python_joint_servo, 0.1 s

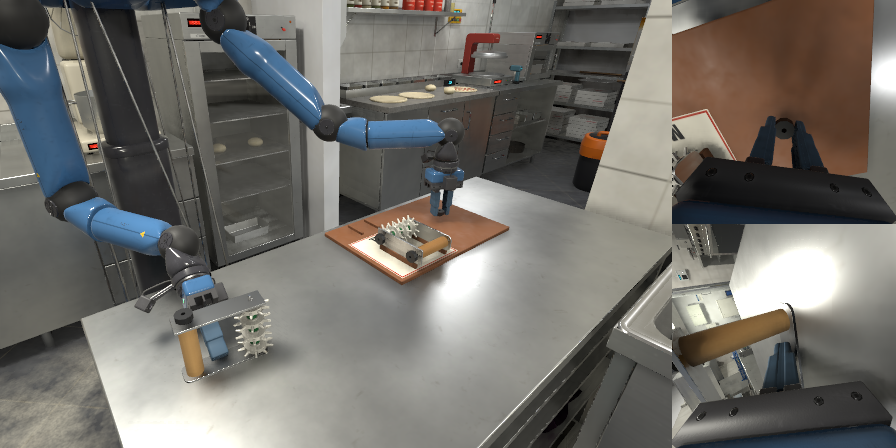R joints -20 -4 96 -39 -44 -43, 573 -140 18, 84 -16 -52, -51 10 -86, 0. L joints 39 41 53 0 -94 -70, 539 583 44, 1 0 -100, 51 86 1, 25. Torso joints 723. Base. Camera 1069 -338 509, -65 62 -45, 69 72 1
right.servo_j([-0.345, -0.078, 1.671, -0.681, -0.761, -0.743])
right.gripper.move(0.000)
left.servo_j([0.674, 0.724, 0.919, 0.002, -1.635, -1.215])
left.gripper.move(0.025)
torso.move(0.723)
base.move(0.000, 0.000, 0.000)

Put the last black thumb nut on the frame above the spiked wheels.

right.servo_j([-0.338, -0.069, 1.644, -0.654, -0.760, -0.760])
left.servo_j([0.644, 0.673, 1.114, -0.001, -1.751, -1.105])
left.gripper.move(0.021)
